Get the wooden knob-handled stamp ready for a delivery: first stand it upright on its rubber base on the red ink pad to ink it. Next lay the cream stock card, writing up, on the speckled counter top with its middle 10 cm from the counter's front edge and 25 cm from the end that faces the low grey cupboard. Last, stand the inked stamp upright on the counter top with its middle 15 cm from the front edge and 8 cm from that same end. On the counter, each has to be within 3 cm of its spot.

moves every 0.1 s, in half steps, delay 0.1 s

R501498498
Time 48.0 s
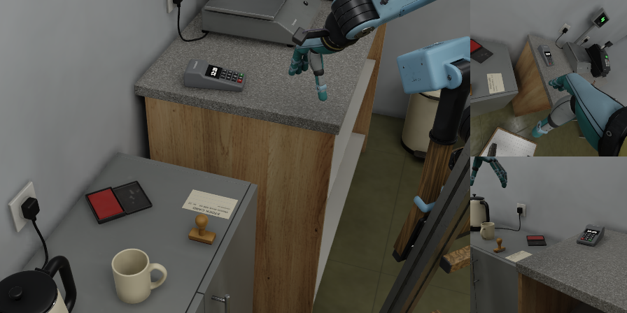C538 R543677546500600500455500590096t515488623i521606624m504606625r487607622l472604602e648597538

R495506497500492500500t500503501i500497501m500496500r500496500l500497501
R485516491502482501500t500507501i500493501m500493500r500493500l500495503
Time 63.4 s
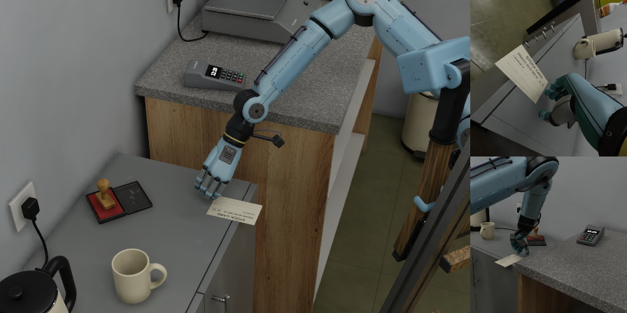C538 R491763558466591523476515404033t515523624i521571625m504570625r488571622l473576610e582657608

R561476462536442480500t500501500i500498500m500499500l500500499
R573486458540438480500t500504500m500498500l500499500
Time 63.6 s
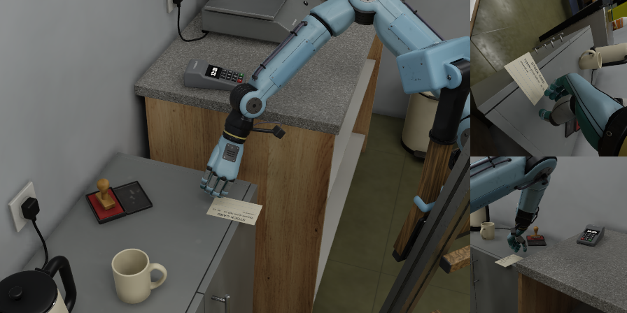C538 R495760556467591526492524403029t515525624i521570625m504570625r488570622l473572610e582655606

R578490454544436485500t500499500m501500500
R581494456546434491500t500499500m500501500
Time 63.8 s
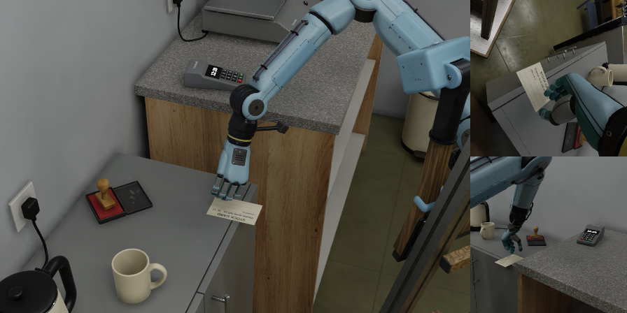C538 R503759551466589532516539409027t515526624i521569625m504569625r488570622l473572609e580649600

R581496456545432495500m500501500e488444429
R580500458545432500500e490444425
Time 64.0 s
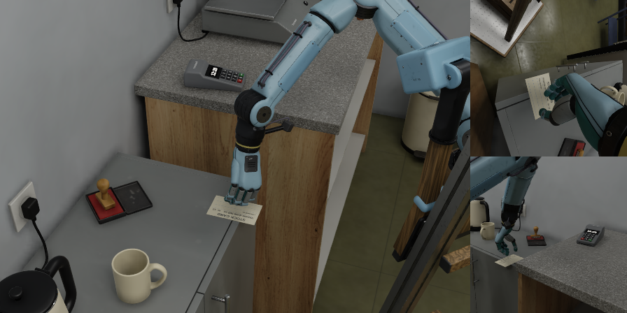C538 R508758549462586535529547417029t515525624i521569625m504569625r488570622l473572610e580647597

R570510463543436503500e489452427
R558520470538442507500
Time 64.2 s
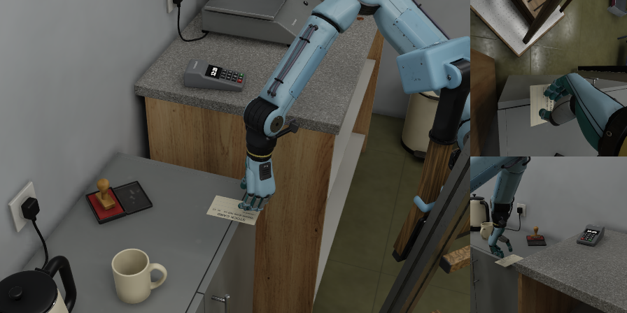C538 R514759545455581538545557431030t515525624i521569625m504570625r488570622l473572610e579642591

R540538480531450510500
R523556489527456510500
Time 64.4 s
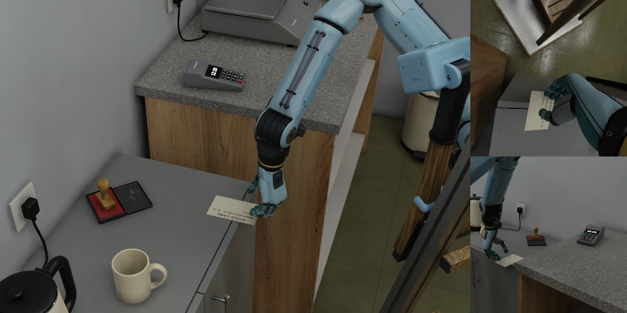C538 R518760543447575538554565447030t515525624i521569625m504570625r488570622l473572610e578638585

R507564497521462508500
R492560502516470508500
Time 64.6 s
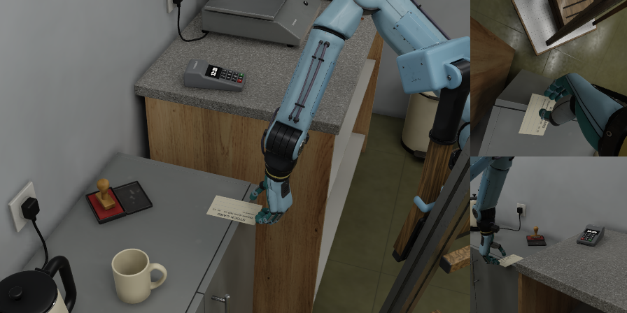C538 R520765542440571537558571459030t515525624i521569625m504570625r488570622l473572610e575637579

R480542506510480506500
R471522508
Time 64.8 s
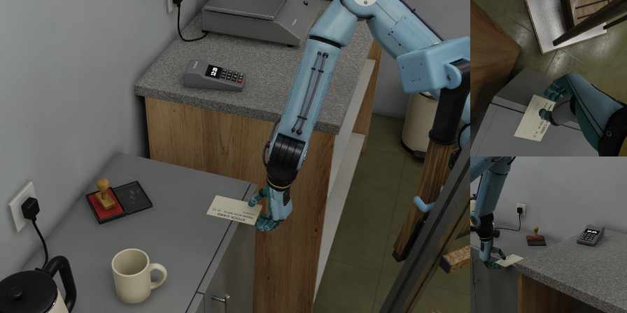C538 R518770543435568534559574467030t515525624i521569625m504570625r488570622l473572610e572639576

R473508509
hold
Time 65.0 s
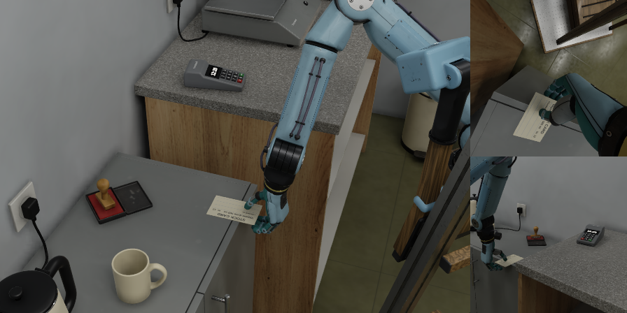C538 R516772543433567534560575470030t515525624i521569625m504570625r488570622l473572610e570642575

hold
hold
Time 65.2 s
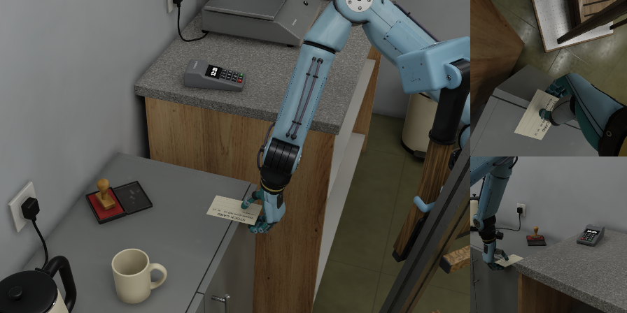C538 R514772544433567533560575470030t515525624i521569625m504570625r488570622l473572610e569642576

hold
Rt500501500i500499500m500498500r500497500l500498500
Rt500504500i500496500m500495500r500495500l500495500
Rm500495500r500495500
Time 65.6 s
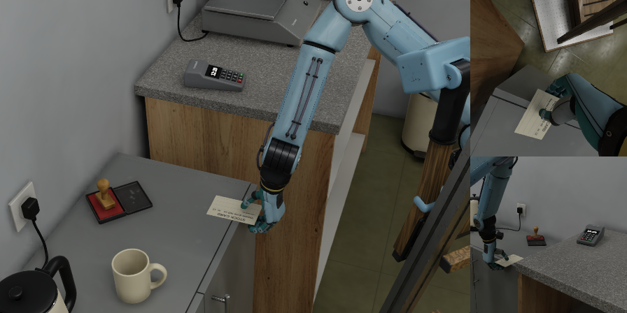C538 R514772544433567533560575470029t515525624i521569625m504569625r488569622l473571610e569643576

Rt500504500i500496500m500495500r500494500l500495500
Rt500503500i500496500m500495500r500495500l500494500
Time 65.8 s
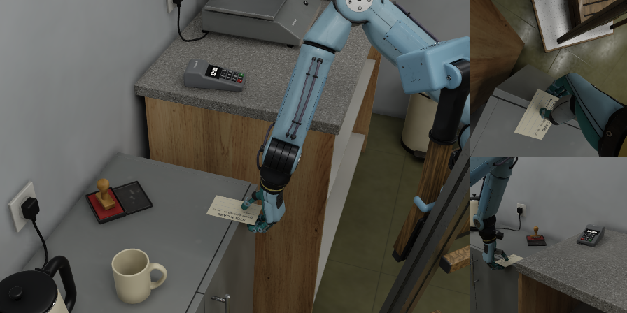C538 R514772544433567533560575470023t515527624i521566625m504566625r488565622l472568610e569643576

Rt500503500i500496500m500495500r500494500l500494500
Rt500503500i500496500m500495500r500494500l500494500
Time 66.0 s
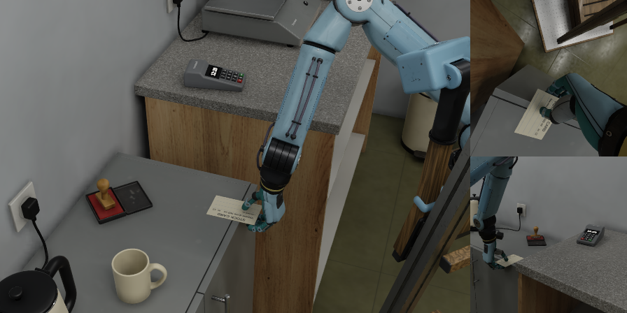C538 R514772544433567533560575470018t515530624i521563625m504562625r488561622l472564610e569643576

Rt500504500i500496500m500495500r500494500l500494500
Rt500504500i500496500m500495500r500494500l500494500
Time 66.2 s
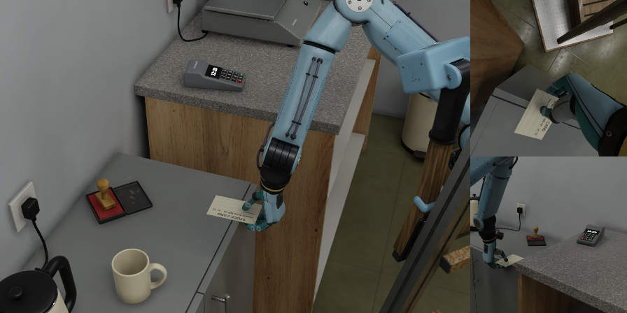C538 R514772544433567533560575470013t515531624i521561625m504559625r488557622l472560610e569643576

Rt500504500i500495500m500495500r500494500l500494500
Rt500504500i500495500m500495500
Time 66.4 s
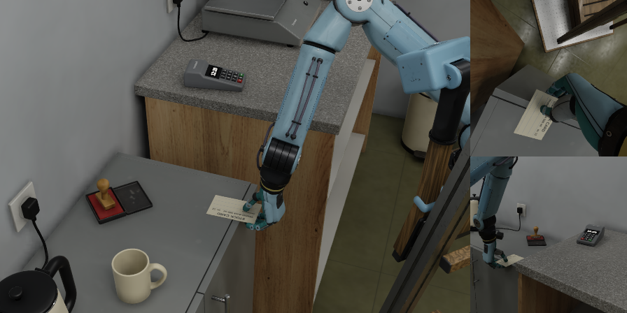C538 R514772544433567533560575470009t515533624i521559625m504556625r488555622l472557610e569643576

Rt500499500i500495500m500495500r500499499
Rt500504499i500499499m500499499r500498499l501498499
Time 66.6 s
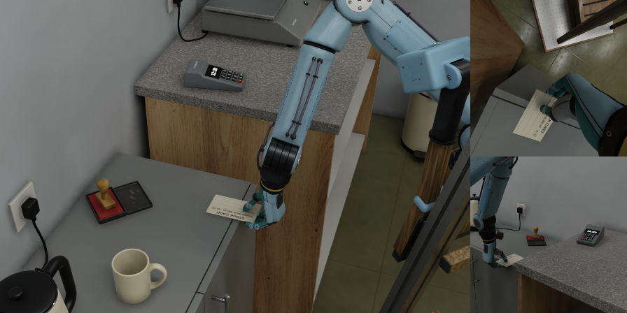C538 R514772544433567534560575470006t515534625i521557626m504553626r487552622l472554610e569642576

Rt500510497i499497498m500500499
Rt501516495i499496498m500499498
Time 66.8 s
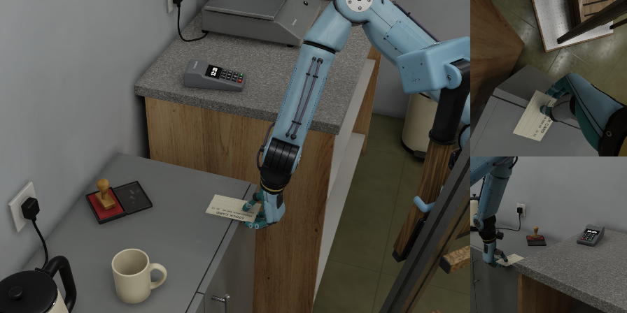C538 R514772544433567534560575470005t515532625i521555626m504551625r487552622l472553609e569642576

Rt501516495i499494498
R501494498m500498499r501497499l500499500
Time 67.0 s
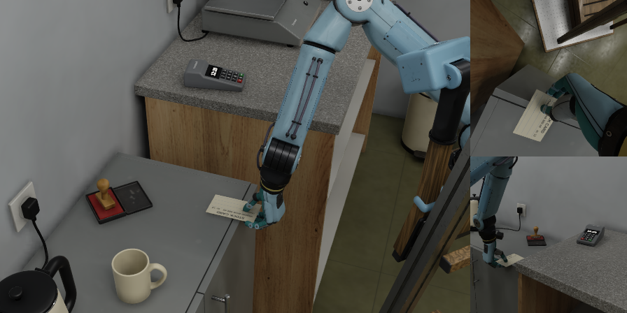C538 R514772544433566534559575470003t515536624i521555625m504551624r487552622l472552609e569642576

R501480498i500494498
R500462500
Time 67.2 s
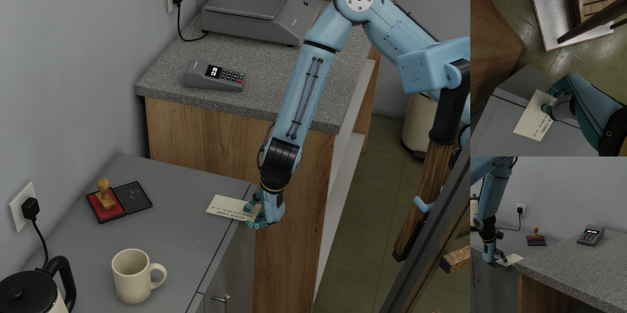C538 R514772544433566534559575470002t515536624i521555625m504551624r487552622l472552609e569642576

R500442504498502499500m500497499
R495426509i500494498
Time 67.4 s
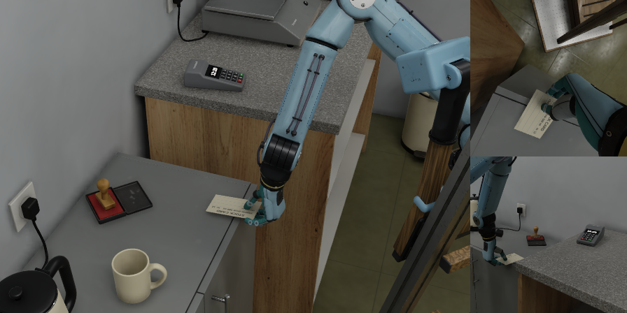C538 R514768544433566534559575470000t516538624i521554624m504552624r488551622l472551609e570641576

R489414517m500496498r500497499e549460523
R484412523e550464526
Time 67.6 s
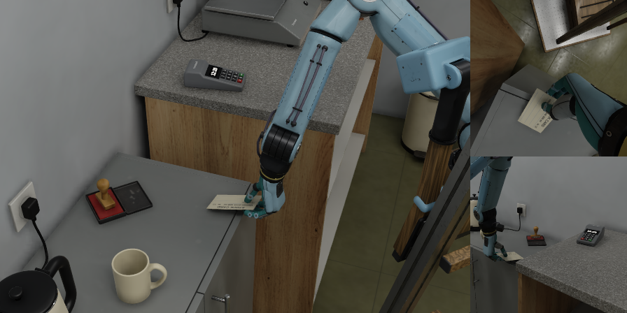C538 R514762545434567534559574469000t516540623i521554624m504551624r488550621l472551609e574637577

R484424526
R487444520
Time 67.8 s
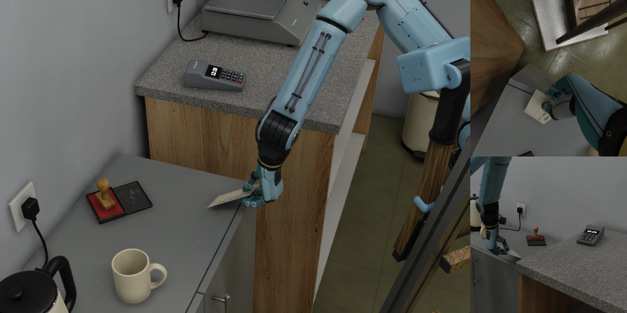C538 R512755547434567534559574469000t516540623i521553624m504550624r488549621l472551609e578634579

R493466512
hold
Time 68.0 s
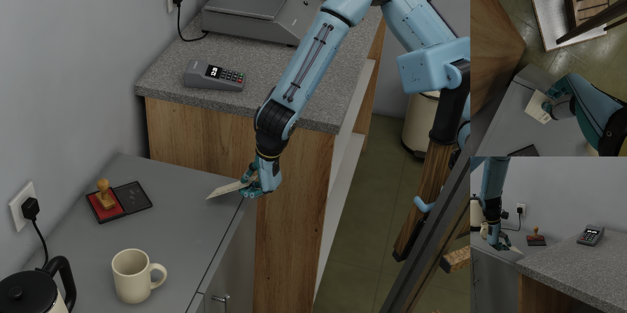C538 R511750549434567534560574469000t516540623i521553624m504550624r488548621l472551609e581632580

hold
hold
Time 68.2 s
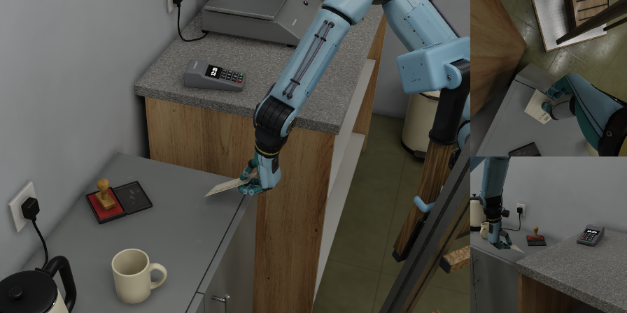C538 R511749549434567534560574469000t516540623i521553624m504550624r488548621l472551609e582631581

R500496500t499509497m501496498l500499500
R501482503502504501500
R502462508502510501500
